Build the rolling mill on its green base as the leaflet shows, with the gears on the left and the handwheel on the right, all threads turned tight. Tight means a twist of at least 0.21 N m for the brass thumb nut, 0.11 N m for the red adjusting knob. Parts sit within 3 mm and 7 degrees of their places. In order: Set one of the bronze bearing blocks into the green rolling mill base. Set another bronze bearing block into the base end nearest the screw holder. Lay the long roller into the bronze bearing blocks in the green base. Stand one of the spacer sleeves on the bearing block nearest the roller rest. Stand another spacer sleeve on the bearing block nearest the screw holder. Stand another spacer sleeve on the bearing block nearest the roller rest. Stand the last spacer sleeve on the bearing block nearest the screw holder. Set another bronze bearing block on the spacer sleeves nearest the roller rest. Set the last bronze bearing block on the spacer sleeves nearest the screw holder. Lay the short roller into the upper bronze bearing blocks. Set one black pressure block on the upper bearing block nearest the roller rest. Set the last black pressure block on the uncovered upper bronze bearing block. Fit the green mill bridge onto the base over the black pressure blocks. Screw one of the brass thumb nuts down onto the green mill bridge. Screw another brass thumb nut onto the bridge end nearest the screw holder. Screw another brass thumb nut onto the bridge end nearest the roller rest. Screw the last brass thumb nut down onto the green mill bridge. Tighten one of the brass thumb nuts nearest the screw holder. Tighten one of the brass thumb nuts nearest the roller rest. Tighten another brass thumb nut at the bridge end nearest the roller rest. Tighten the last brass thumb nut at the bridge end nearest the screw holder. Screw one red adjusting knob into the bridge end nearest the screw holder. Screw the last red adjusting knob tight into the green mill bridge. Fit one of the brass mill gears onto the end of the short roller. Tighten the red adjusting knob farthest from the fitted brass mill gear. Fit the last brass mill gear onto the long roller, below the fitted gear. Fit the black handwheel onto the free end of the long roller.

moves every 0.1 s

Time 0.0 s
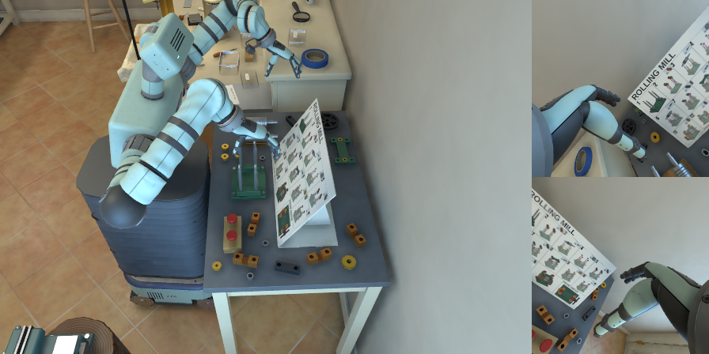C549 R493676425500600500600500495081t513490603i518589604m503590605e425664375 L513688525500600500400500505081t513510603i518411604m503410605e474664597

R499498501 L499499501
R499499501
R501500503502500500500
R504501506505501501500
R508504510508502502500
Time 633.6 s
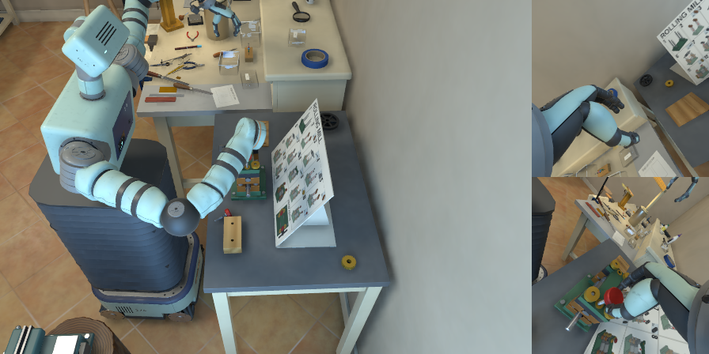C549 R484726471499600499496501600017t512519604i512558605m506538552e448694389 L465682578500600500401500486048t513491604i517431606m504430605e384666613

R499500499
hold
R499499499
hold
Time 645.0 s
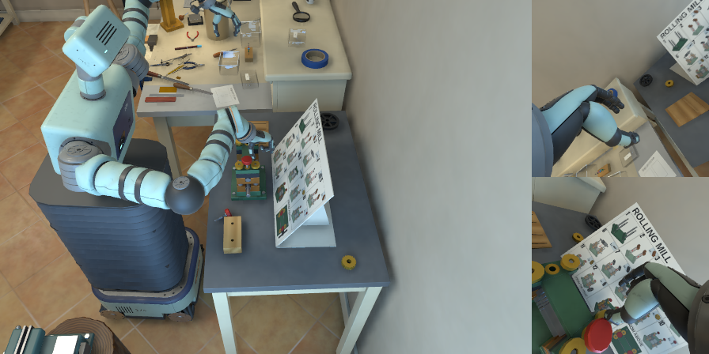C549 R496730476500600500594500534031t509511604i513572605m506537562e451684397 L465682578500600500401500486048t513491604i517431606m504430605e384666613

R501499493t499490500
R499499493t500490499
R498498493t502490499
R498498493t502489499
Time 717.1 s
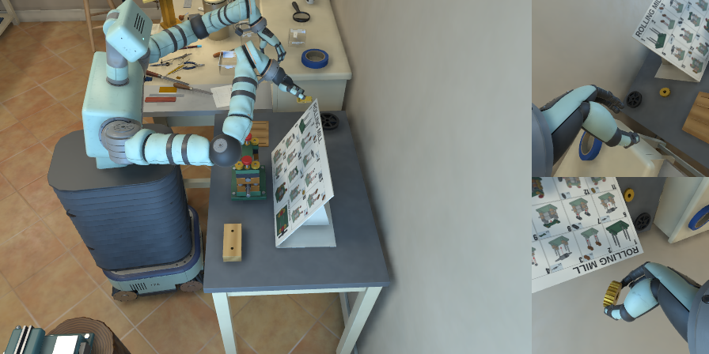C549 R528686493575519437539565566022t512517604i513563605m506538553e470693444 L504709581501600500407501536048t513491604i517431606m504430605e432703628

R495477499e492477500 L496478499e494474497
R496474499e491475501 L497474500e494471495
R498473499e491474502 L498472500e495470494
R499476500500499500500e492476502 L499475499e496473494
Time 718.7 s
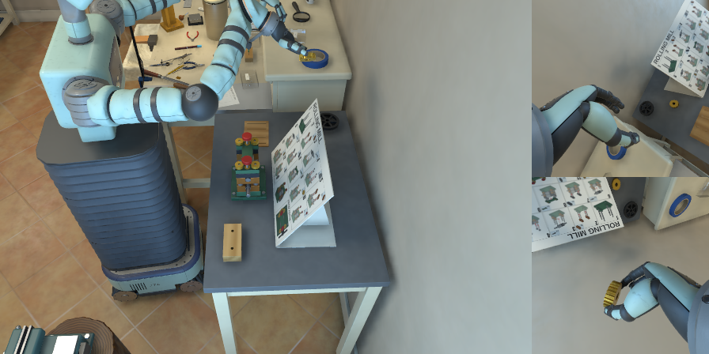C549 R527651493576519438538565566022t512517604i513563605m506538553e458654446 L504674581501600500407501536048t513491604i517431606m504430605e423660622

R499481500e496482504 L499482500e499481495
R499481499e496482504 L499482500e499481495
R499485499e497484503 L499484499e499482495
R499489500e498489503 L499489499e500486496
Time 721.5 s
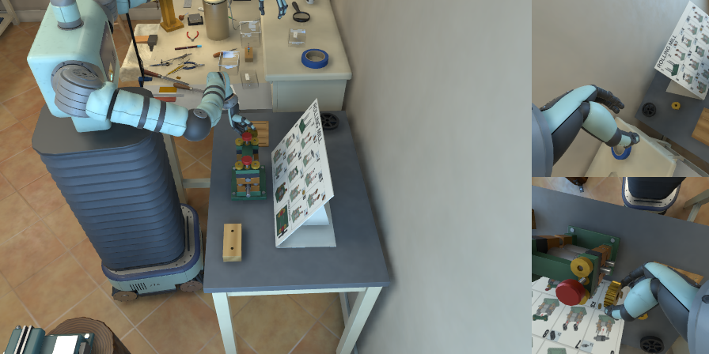C549 R486742513581530449474595514022t512517604i513563605m506538553e449689464 L504666581501600500407501536048t513491604i517431606m504430605e422650620

R486531496494495504500
R491521492495497503500
R495512492
R498504494500499500500
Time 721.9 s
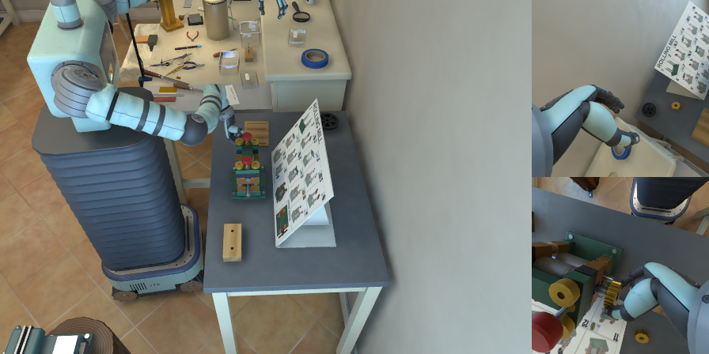C549 R482751511582529451470595507021t512517604i513563605m506538553e446694465 L504666581501600500407501536048t513491604i517431606m504430605e422650620

R499500496
R499498497
hold
Rt503522494
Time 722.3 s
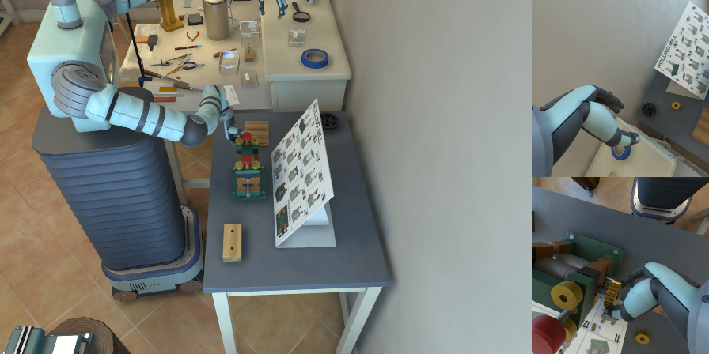C549 R482752510582529451470595507021t512517604i513563605m506538553e446694464 L504666581501600500407501536048t513491604i517431606m504430605e422650620

R499498499
hold
hold
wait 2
R499498498
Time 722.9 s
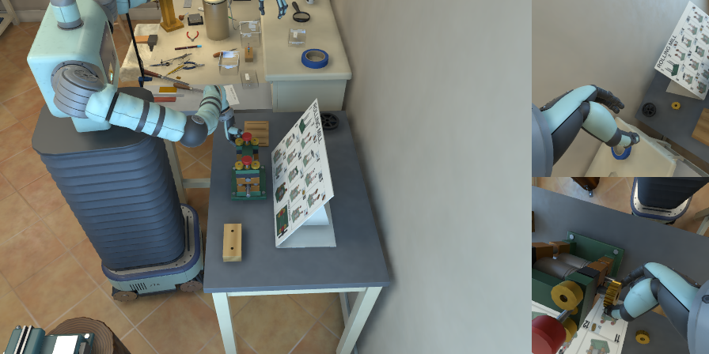C549 R482752510582529451470595507022t513517604i513563605m506538553e446694464 L504666581501600500407501536048t513491604i517431606m504430605e422650620

hold
hold
hold
R498498498499499500500
R498498496
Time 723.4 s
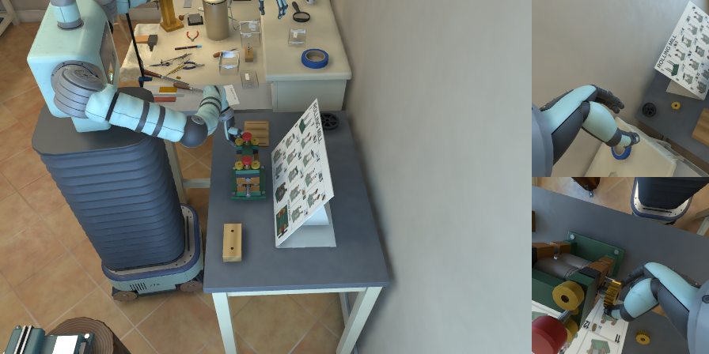C549 R482752509583529452470595506022t513517604i513563605m506538553e446694463 L504666581501600500407501536048t513491604i517431606m504430605e422650620

R499498495500500500500
R499498496
R499498496
hold
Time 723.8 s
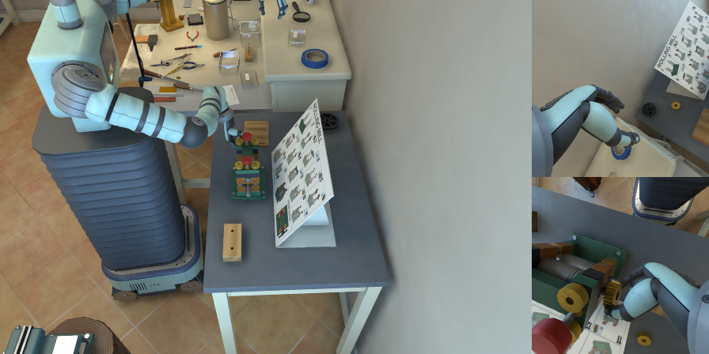C549 R482752508583529452470595506021t512517604i512564605m506538553e446694462 L504666581501600500407501536048t513491604i517431606m504430605e422650620

hold
hold
R499497492
R499498487
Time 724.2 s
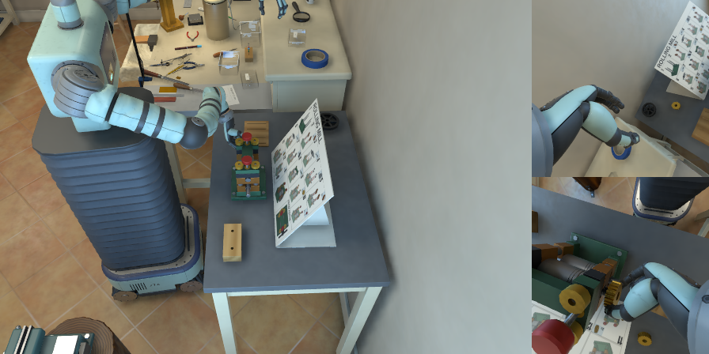C549 R482751507583529452470595506021t512517604i512564605m506538553e446694461 L504666581501600500407501536048t513491604i517431606m504430605e422650620

R500498488
R499497492
hold
hold
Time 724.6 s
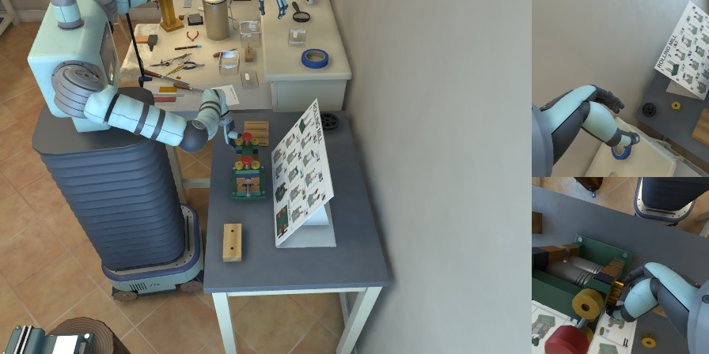C549 R482752504583529452470595506021t510518604i512565605m506538553e446694458 L504666581501600500407501536048t513491604i517431606m504430605e422650620

hold
hold
R499498497
R499498496t506520495
hold
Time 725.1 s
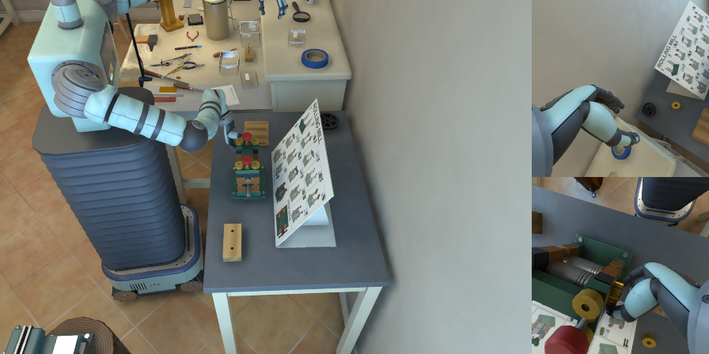C549 R482752504583529452470595506021t510518604i512565605m506538553e446694458 L504666581501600500407501536048t513491604i517431606m504430605e422650620

hold
hold
R499498498
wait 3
R499498497t506517496i503480496
R499498496t502507499i501492499
Rt500499500i499500500
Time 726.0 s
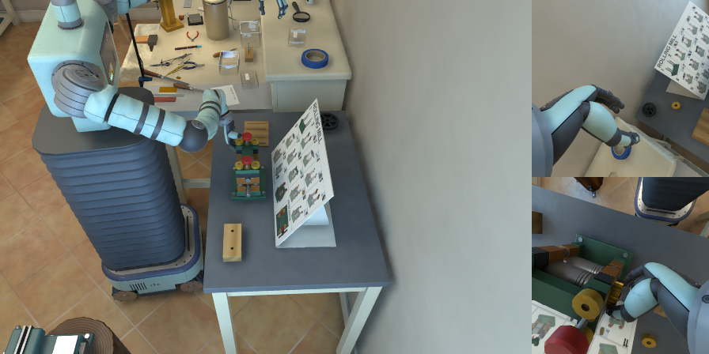C549 R482752504583529452470595506021t510518604i512565605m506538553e446694458 L504666581501600500407501536048t513491604i517431606m504430605e422650620

R499498496t500499500i500501500
Rt500498500i500501500
Rt501498500i501501500
Rt501495500i500503500
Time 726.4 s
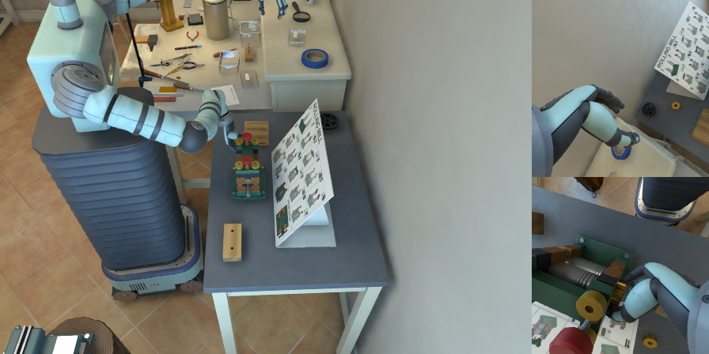C549 R482751503583529452470595506025t509516604i512568605m506538553e446694457 L504666581501600500407501536048t513491604i517431606m504430605e422650620

Rt503489500i501507500m500499504
Rt504488501i501506500m500498506
Rt505490501i501501500m500499507
Rt505491500i500498500m500500505
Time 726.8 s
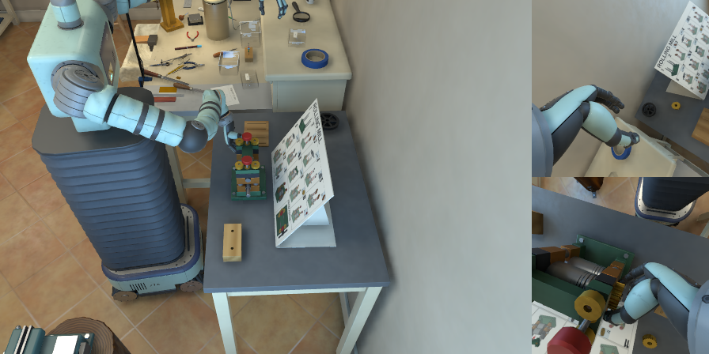C549 R482752504583529452470595506033t510509604i513574605m506536558e446694458 L504666581501600500407501536048t513491604i517431606m504430605e422650620

Rt506492500m500501504
R498495507501500501500t504502500i500496500
R495490522503499502500t503503500i500495500
R489476524509496509500t500504500
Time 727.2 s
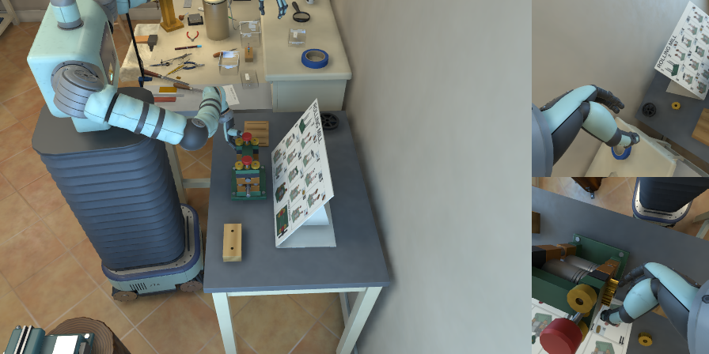C549 R482750508582532453468594507032t513509604i513569605m506537562e446693461 L504666581501600500407501536048t513491604i517431606m504430605e422650620

R481455512517492519500
R481443492522492527500t500509499i501491499m500500499
R485442473524494532500t500502500i500498500m500499500
R495453456522498535500i500501500
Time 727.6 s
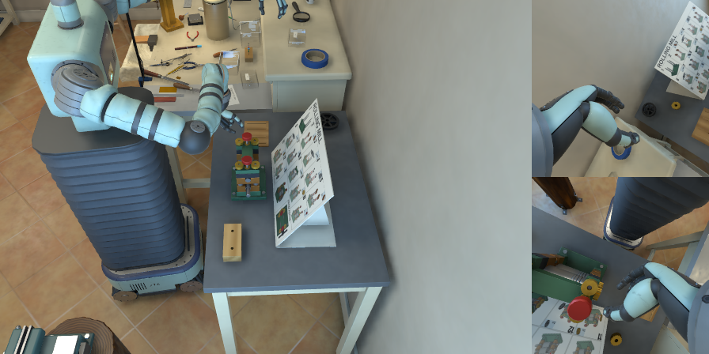C549 R474732510570566473439575525023t513514604i513563605m506537562e450682442 L504666581501600499407501536048t513491604i517431606m504430605e422650620

R509471443517502535500e488485445
R519484440512503533500t500498500e488489460
R522491443509502530500e493488476
R521495452507501525500i500501500
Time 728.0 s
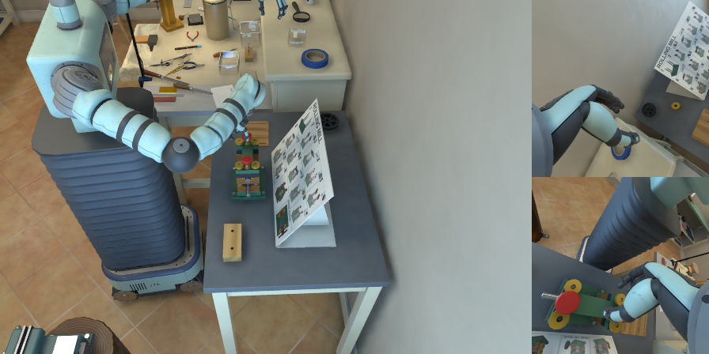C549 R479722483522597494411523540026t513512604i513566605m506536562e446676423 L504666580501600500407501536048t513491604i517431606m504430605e422650620

R517498462505500519500
R511501474503500513500
R505504486501500507500
R501503494
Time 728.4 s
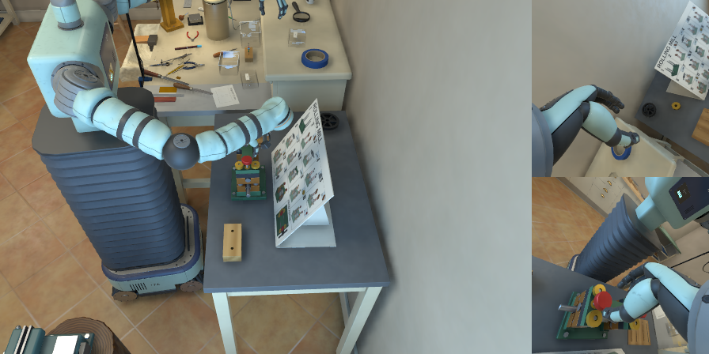C549 R484723471501600501409500541027t513512604i513567605m506536562e447674424 L504666581501600500407501536048t513491604i517431606m504430605e422650620

hold
hold
R499499500500500500500
R499499500
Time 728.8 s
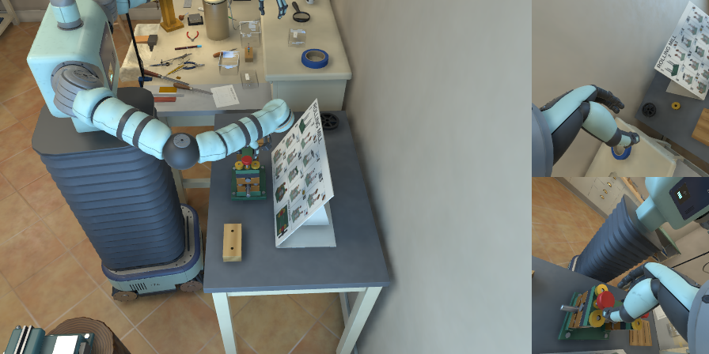C549 R484724471500600500409500541027t513512604i513567605m506536562e447674424 L504666581501600500407501536048t513491604i517431606m504430605e422650620

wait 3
R498499501
hold
hold
R499498500
hold
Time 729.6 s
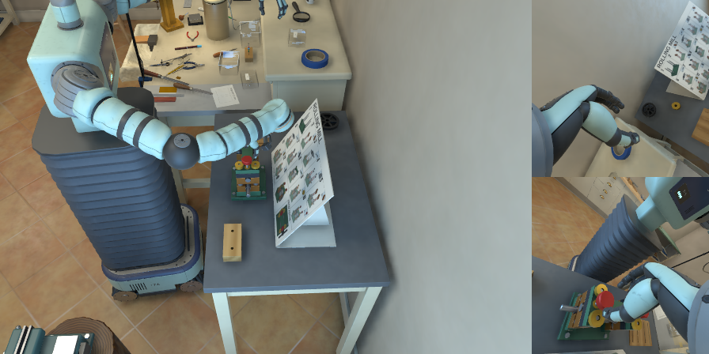C549 R484724471500600500409500541027t513512604i513567605m506536562e447674424 L504666581501600500407501536048t513491604i517431606m504430605e422650620

R499500500
R499508500
R500515500
R500514500
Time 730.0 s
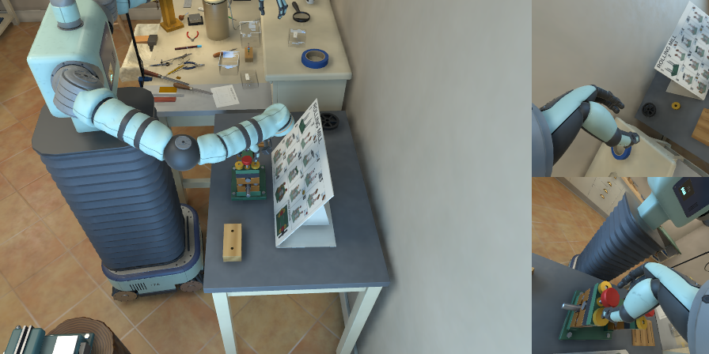C549 R485729471500600500409500541027t513512604i513567605m506536562e447676425 L504666581501600500407501536048t513491604i517431606m504430605e422650620

R499508500
R498502500
hold
R499499499
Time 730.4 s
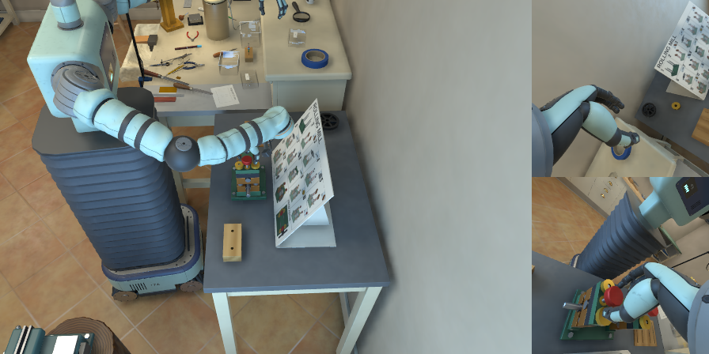C549 R485730471500600500409500541027t513512604i513567605m506536562e447678426 L504666581501600500407501536048t513491604i517431606m504430605e422650620

hold
R499498500500502500500
R499498500500511500500
R499499500500519500500
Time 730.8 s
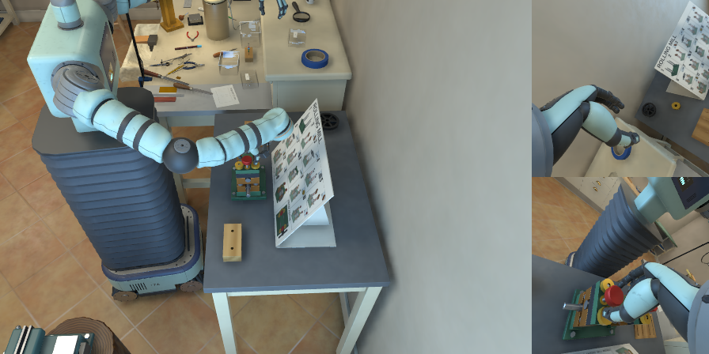C549 R485730471500600500414500551027t513512604i513567605m506536562e446678424 L504666581501600500407501536048t513491604i517431606m504430605e422650620

R498499500500514500500
hold
hold
hold
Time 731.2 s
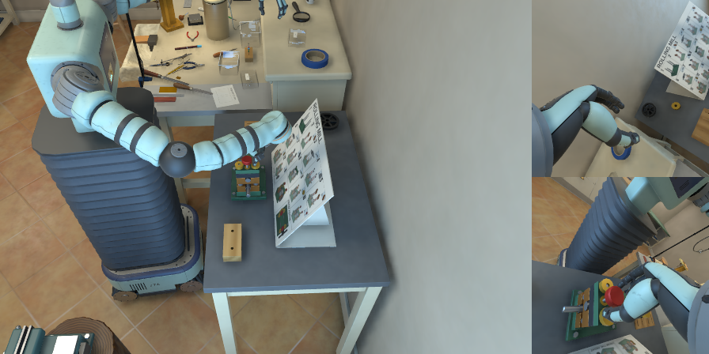C549 R485730471500600500419500558027t513512604i513567605m506536562e444679422 L504666580501600500407501536048t513491604i517431606m504430605e422650620

Rt500505500i500495500
hold
Rt500505500i500495500
Rt500504500i500495500
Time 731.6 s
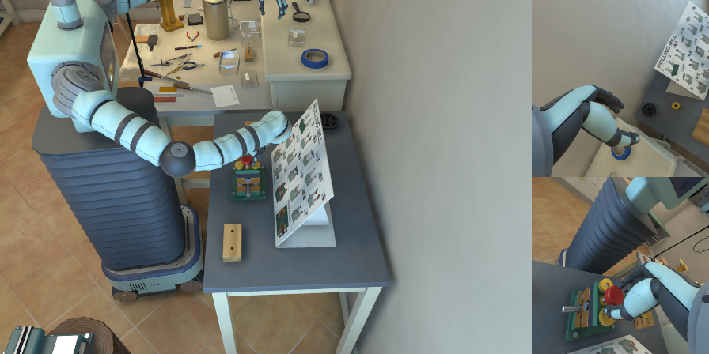C549 R485730471500600500418500558020t513517604i513562605m506536562e444679422 L504666581501600500407501536048t513491604i517431606m504430605e422650620

Rt500504500i500501500
R499498500t500504500i500501500
Ri500494499
Rt501512497i502484497m500500498
Rt502521494i503476493m500500497
Rt502523492i504476492
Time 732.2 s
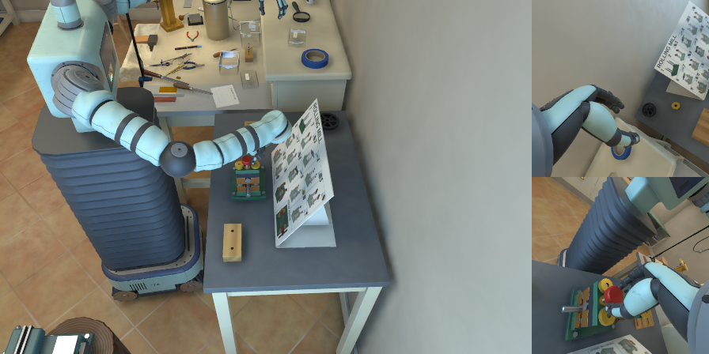C549 R485730471500600500418500558016t513520604i513560605m506536560e444679422 L504666581501600500407501536048t513491604i517431606m504430605e422650620

Rt502524492i504475492m500500497
Ri503475492
Rm500500497
hold
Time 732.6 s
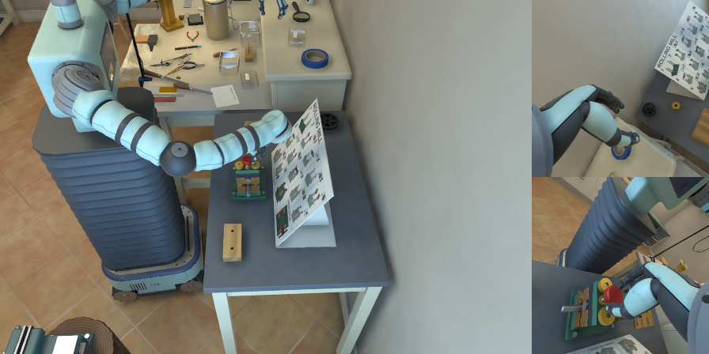C549 R485730471500600500419500558015t513520604i514560605m506536557e444679422 L504666581501600500407501536048t513491604i517431606m504430605e422650620

Rt502520494i502478493m500500497
R498498499500504500500t502519494i502480494
R498498499500510500500t503521493i503478493m500500498
R498498500500514500500t504524492i503475492m500501498
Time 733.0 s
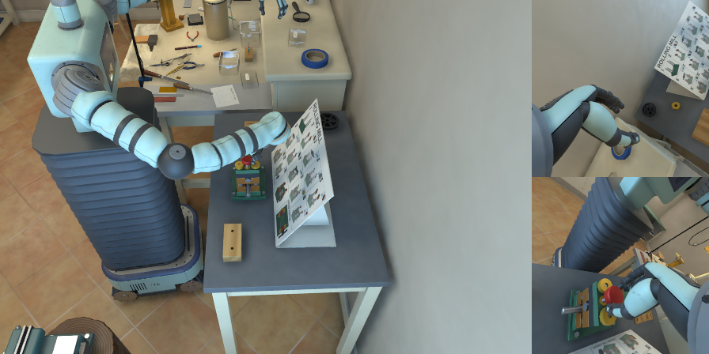C549 R485730471500600500425500566016t511520604i514560605m506536554e443679420 L504666581501600500407501536048t513491604i517431606m504430605e422650620

R498498500500515500500
R498498500500515499500t506524492i502476492m500501499
R499499500500515499500
R499498500500515500500
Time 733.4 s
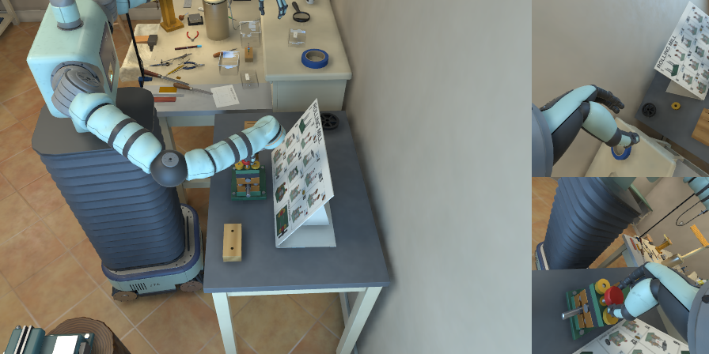C549 R484730471501600500439501579016t509520604i512559605m506537553e440680416 L504666580501600500407501536048t513491604i517431606m504430605e422650620

R499498500500515500500
R500498500501512500500t510524492i504477492
hold
hold
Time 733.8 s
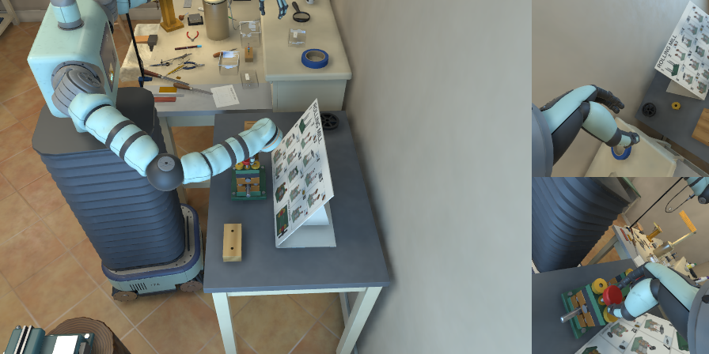C549 R485730471500600500453500588015t510521604i514559605m506537553e438681413 L505666581501600500407501536048t513491604i517431606m504430605e422650620

hold
hold
R498498499
Rt510524492
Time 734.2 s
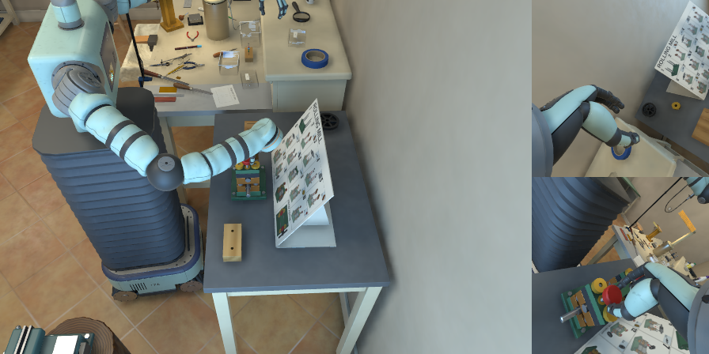C549 R485730472500600501453500588015t510521604i514559606m506537553e438681413 L504666581501600500407501536048t513491604i517431606m504430605e422650620

hold
R497498499
Rt506515496i500485496
R497498499t501503500i500498500
Rt500499500i501501500
Rt500499500i501502500
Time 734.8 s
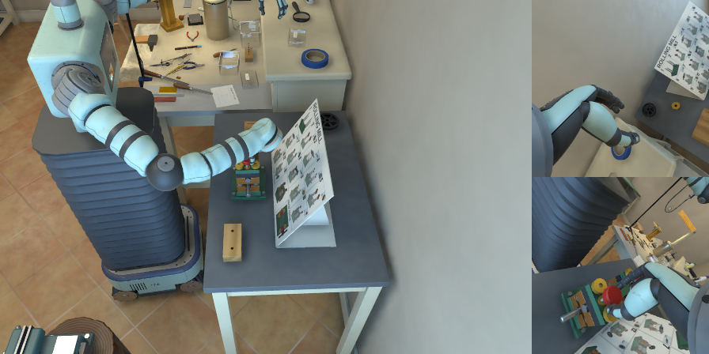C549 R485730471500600500453500588018t510519604i514561606m506537553e438681413 L504666581501600500407501536048t513491604i517431606m504430605e422650620

Rt501498500i501501500
Rt500498500i500502500
Rt501492500i500506500m500499503
Rt502494500i499507500m500499506
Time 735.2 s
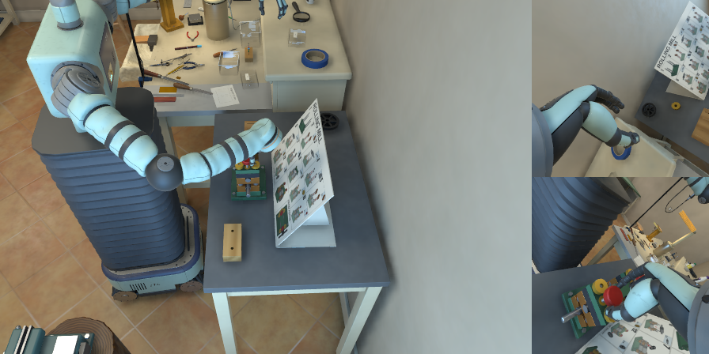C549 R485730471500600500453500588022t510516604i514564606m506537553e438681413 L504666581501600500407501536048t513491604i517431606m504430605e422650620

Ri499503499m500499507
hold
Rt501500500i499499500m500500504
hold
hold
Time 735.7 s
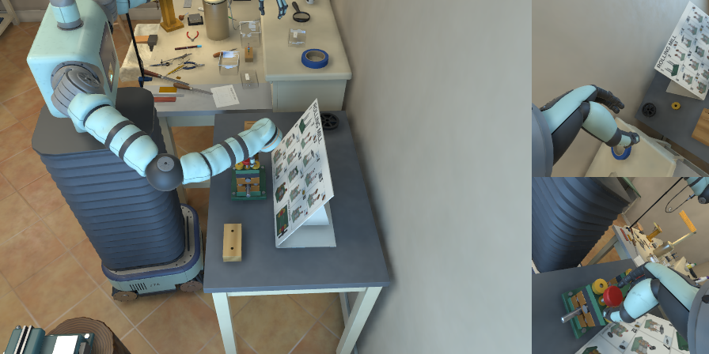C549 R485730471500600500453500588027t512512604i513567606m506536562e438681413 L504666581501600500407501536048t513491604i517431606m504430605e422650620

R496499500
R495500499499500500500
R496500499
hold
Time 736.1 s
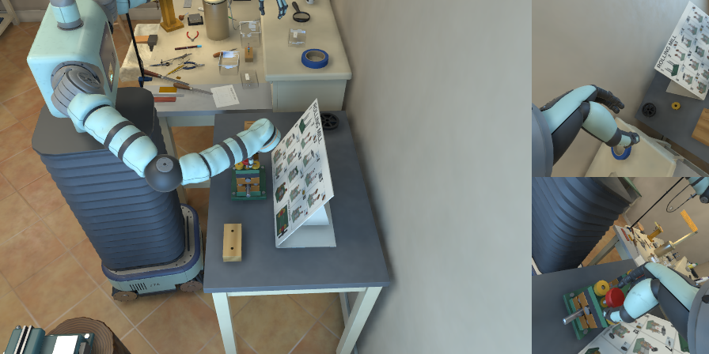C549 R484731471500600500453500588027t512512604i513567606m506536562e437681412 L504666581501600500407501536048t513491604i517431606m504430605e422650620

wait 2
Rt500505500i500495500
hold
Rt500505500i500494500
Rt500504500i500494500
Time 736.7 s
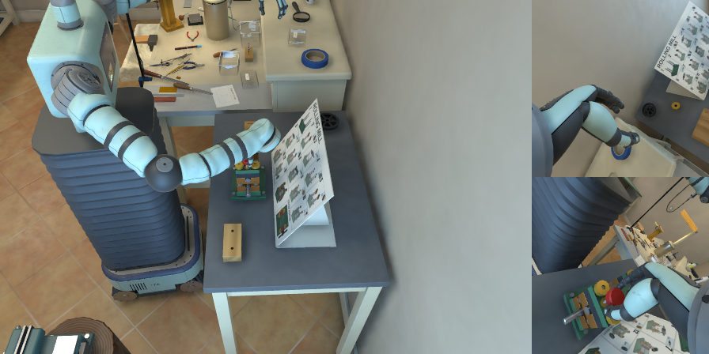C549 R484731471500600499453501588021t513516604i513563606m506536562e437681412 L504666581501600500407501536048t513491604i517431606m504430605e422650620

Rt500501500i500494500
Rt500499500i500498500
Rt501507499i501491498
Rt501516496i502484495m500500498
Rt502522494i503478492m500500497
Rt502522494
Rt501523493i503478492m500500497
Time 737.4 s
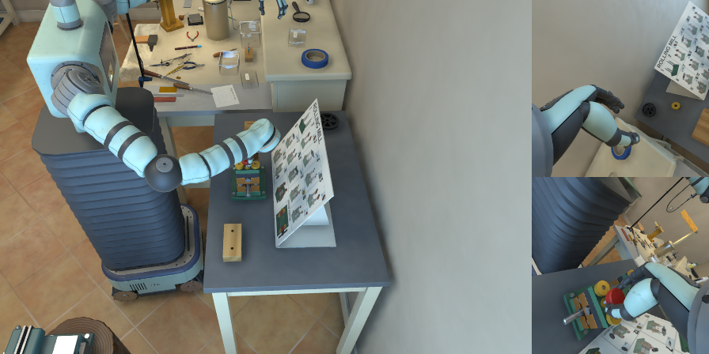C549 R484731471500600499453500588016t513518604i513558605m506536559e437681412 L504666581501600500407501536048t513491604i517431606m504430605e422650620

Rt502524493i504476492m500500497
hold
Ri503476491m500500497
hold
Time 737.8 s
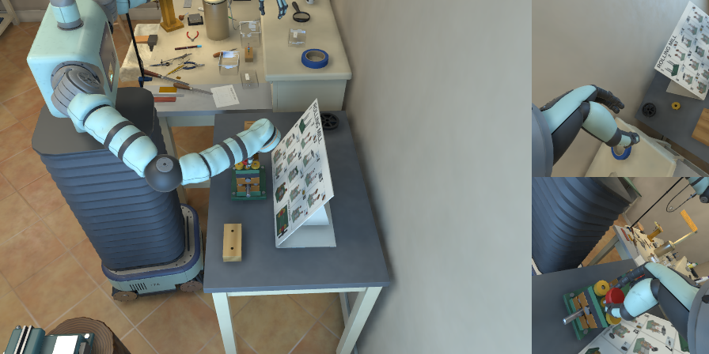C549 R484731471500600500453500588016t514519604i516557606m506536556e437681412 L504666581501600500407501536048t513491604i517431606m504430605e422650620

R499498500500504500500
R500498500500512500500m500501498
R501498500500517500500
R501498500501518500500
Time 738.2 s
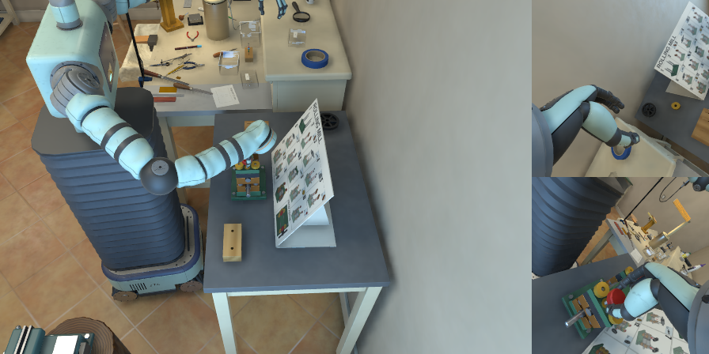C549 R483731471500600499466501594016t511519604i514557605m506537554e435681409 L504666581501600500407501536048t513491604i517431606m504430605e422650620

R502498500501519499500
R503498500500519499500t507523493
R503497500500515500500
hold
